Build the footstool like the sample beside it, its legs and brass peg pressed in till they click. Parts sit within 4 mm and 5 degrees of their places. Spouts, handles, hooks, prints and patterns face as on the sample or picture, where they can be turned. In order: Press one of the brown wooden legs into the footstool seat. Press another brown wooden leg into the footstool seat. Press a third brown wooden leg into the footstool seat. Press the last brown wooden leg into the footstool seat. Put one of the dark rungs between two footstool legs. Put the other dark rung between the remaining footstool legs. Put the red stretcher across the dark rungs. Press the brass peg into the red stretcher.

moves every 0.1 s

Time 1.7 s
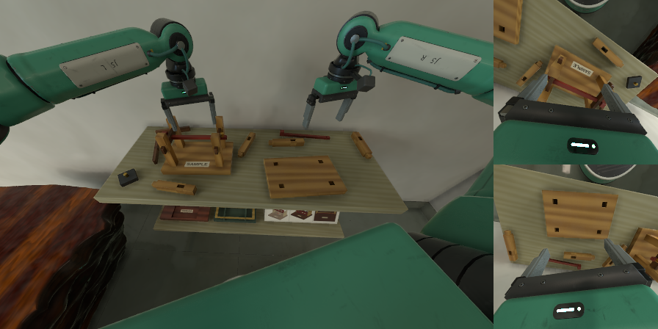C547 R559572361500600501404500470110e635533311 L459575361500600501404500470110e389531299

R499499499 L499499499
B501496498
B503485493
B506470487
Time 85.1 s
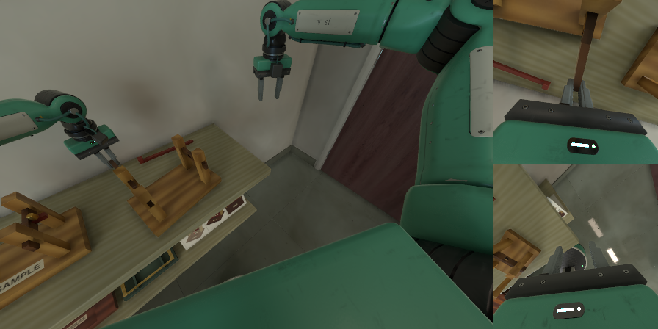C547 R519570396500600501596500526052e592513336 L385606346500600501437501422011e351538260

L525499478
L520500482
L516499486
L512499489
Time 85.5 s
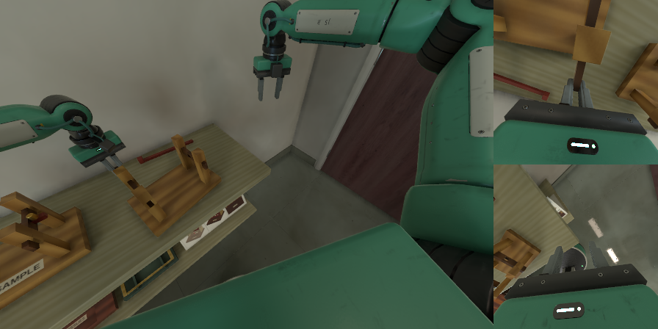C547 R519570396500600501596500526052e592513336 L393606339500600501437501422011e349537257

L511499490500500500500
L514499488
L516499487
L515499487
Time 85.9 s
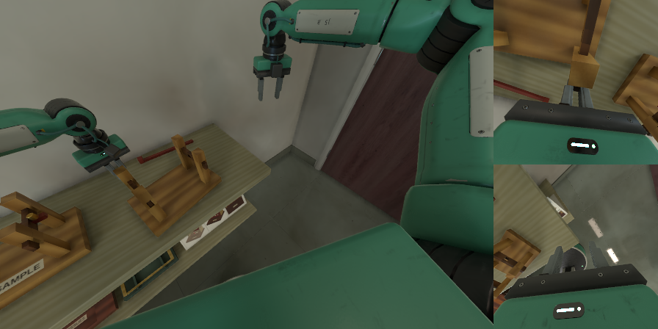C547 R519570396500600501596500526052e592513336 L398606335500600501437501422011e349537256

L513500489
L509500492
L505499495
hold
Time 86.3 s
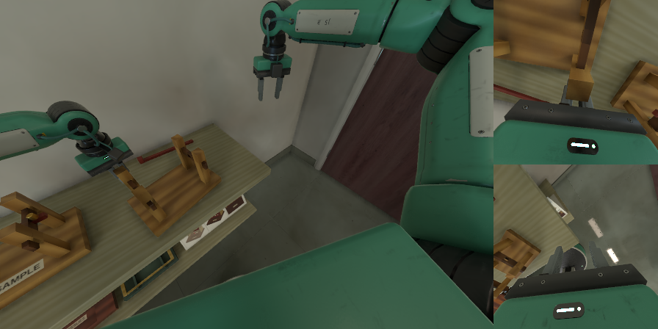C547 R519570396500600501596500526052e592513336 L402606332500600501437501422011e349537256

hold
hold
L500500499500500500520
hold
hold
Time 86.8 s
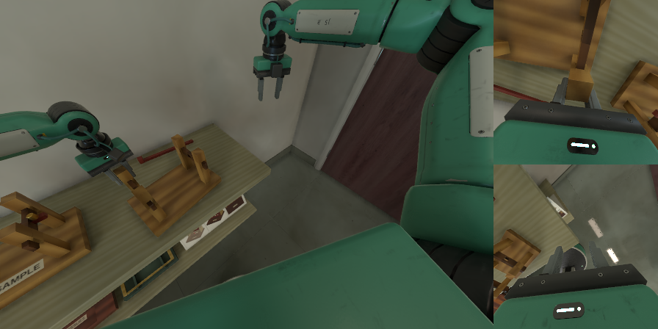C547 R519570396500600501596500526052e592513336 L402606332500600501437501422031e349537256

hold
L499497501
L497495502
L493494506500498500500e502496503
L489494511499495499500e503496505
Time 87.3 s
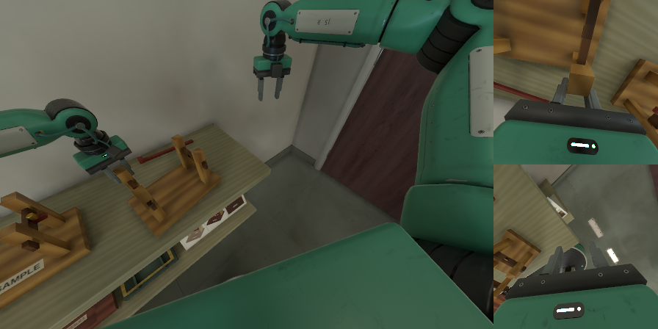C547 R519570396500600501596500526052e592513336 L400605333500600501438501422031e349536256

L487496518499489498500
L487500523498482497500
L487504526498476496500
L489509529498471495500
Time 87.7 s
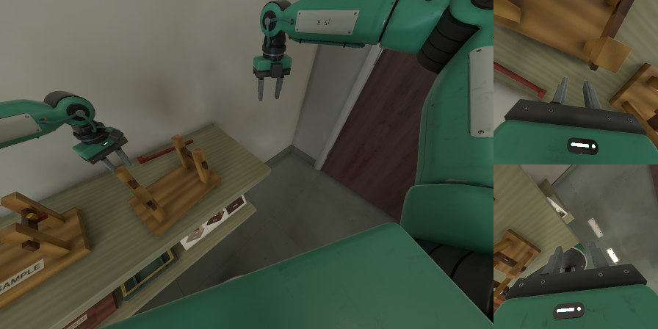C547 R519570396500600501596500526052e592513336 L395605343505600498459501409031e351537260

L489511530499468494500
L490512531500468494500e509508519
L490511532501468494540
L490511532501467494540
